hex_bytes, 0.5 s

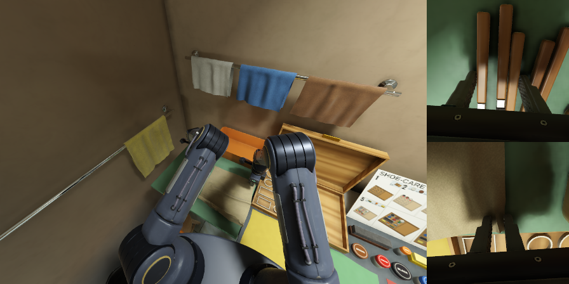R 219 723 399, -1 100 0, 45 0 89, 16. L -100 721 548, 0 100 0, 50 0 86, 58. Base. Head 15 45. Camera 736, 0 71 70, 100 0 0

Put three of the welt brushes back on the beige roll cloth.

8008008007FC7F87FEE0D8017FF8078087FD80788F800800800800800
